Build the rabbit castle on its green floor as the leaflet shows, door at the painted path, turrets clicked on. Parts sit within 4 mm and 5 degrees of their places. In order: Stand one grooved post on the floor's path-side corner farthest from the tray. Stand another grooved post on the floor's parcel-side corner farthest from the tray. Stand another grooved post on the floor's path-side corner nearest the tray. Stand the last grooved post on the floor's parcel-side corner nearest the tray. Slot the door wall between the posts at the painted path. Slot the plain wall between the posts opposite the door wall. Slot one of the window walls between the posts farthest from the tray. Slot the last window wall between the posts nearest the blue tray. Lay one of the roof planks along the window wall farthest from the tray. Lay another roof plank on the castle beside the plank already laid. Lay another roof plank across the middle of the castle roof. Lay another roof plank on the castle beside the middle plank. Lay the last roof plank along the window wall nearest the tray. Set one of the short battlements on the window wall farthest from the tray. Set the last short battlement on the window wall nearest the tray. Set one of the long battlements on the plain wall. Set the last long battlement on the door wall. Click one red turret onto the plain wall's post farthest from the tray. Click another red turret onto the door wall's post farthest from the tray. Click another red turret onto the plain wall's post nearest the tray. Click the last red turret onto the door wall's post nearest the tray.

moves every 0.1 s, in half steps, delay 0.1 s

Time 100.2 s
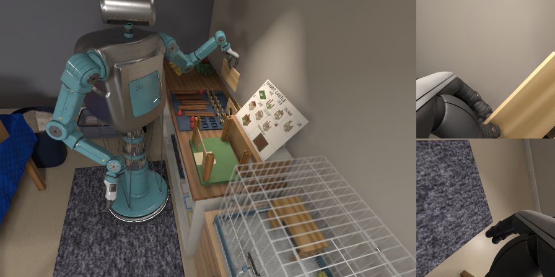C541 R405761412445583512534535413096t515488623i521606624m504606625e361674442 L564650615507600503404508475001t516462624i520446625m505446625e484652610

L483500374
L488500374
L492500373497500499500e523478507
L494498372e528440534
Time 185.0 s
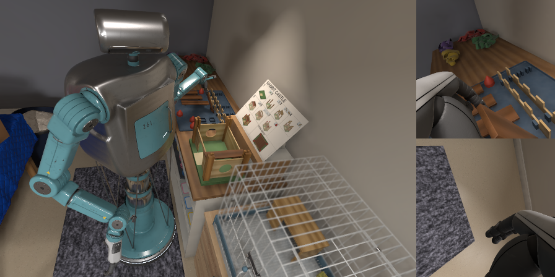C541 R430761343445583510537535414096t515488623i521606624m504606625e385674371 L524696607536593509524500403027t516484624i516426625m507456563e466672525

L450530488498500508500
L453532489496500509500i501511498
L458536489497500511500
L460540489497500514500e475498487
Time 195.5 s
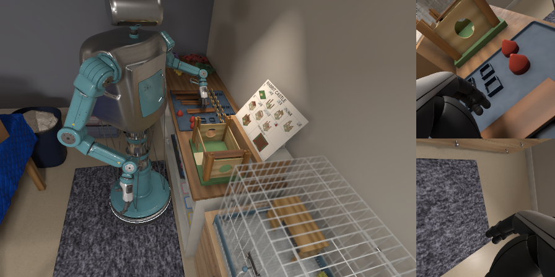C541 R424761410444583504546535418096t515488623i521606624m504606625e377674433 L521726607500600500465500594058t515490624i521417626m504417625e451653620

hold
L500500500
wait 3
L502500499
hold
L502500499
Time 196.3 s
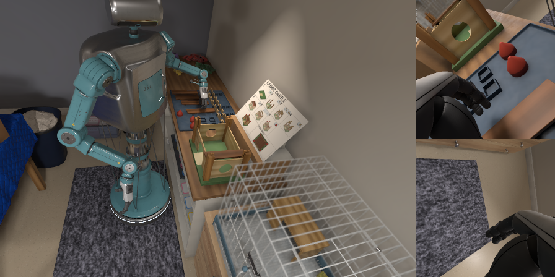C541 R424761410444583504546535418096t515488623i521606624m504606625e377674433 L522726606500600501468499595058t515490624i521417626m504417625e452653620

hold
hold
L500508500
L498518501
L498530501497500499500
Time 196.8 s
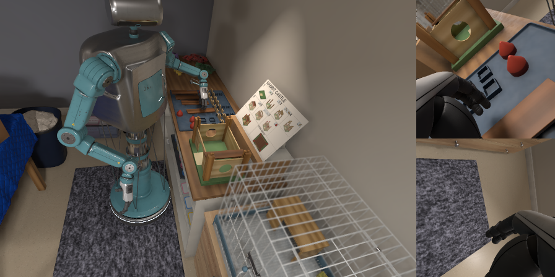C541 R424761410444583504546535418096t515488623i521606624m504606625e377674433 L522727606500600501468499595058t515490624i521417626m504417625e453653619

L498538501
L499538498
L499534498
L500524500
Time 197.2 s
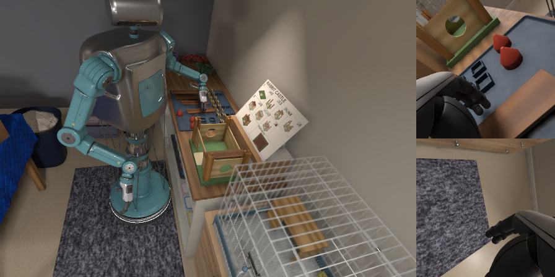C541 R424761410444583504546535418096t515488623i521606624m504606625e377674433 L521735606500600499468501595058t515490624i521417626m504417625e455657617

L500514500
hold
hold
hold
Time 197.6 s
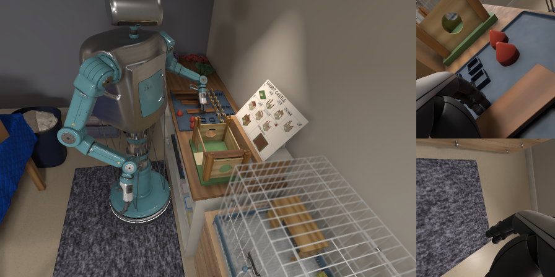C541 R424761410444583504546535418096t515488623i521606624m504606625e377674433 L521738606500600499468501595058t515490624i521417626m504417625e456658615

hold
Lt500497500i500503500m500503500
Lt500492500i500508500m500508500
Lt500499500i500501500m500501500
Lt500491499i500505499m500502499
Lt501479496i500512498m500505498
Lt503466492i499521496m500510498
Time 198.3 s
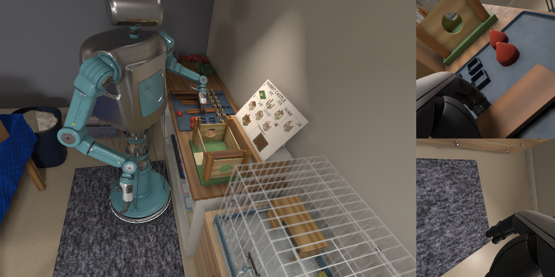C541 R424761410444583504546535418096t515488623i521606624m504606625e377674433 L521738606500600499468501595051t515486624i521420625m504420625e456658615

Lt503467491i499521496m500511498
Lt503466490i499524494m500514497
Lt503466490
hold
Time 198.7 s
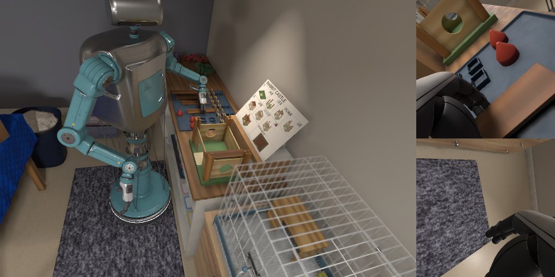C541 R424761410444583504546535418096t515488623i521606624m504606625e377674433 L521738606500600499468501595046t515483624i521421625m504421625e456658615

hold
L500488500
L500474500
L500454500
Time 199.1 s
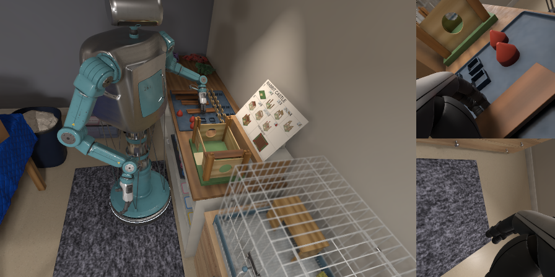C541 R424761410444583504546535418096t515488623i521606624m504606625e377674433 L521737606500600499468501595046t515483624i521422625m504421625e456658616

L500436500
L501424490
L505420474e482466525
L511422449497502499500e489472521
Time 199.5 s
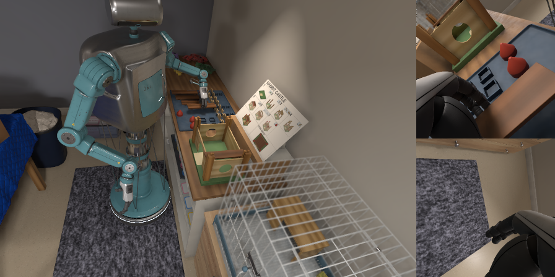C541 R424761410444583504546535418096t515488623i521606624m504606625e377674433 L522724605500600500468500595046t515483624i521422625m504421625e451653620

L514428428494502499500
L520436410494502499500
L521440398494502499500
L522440390492502498500
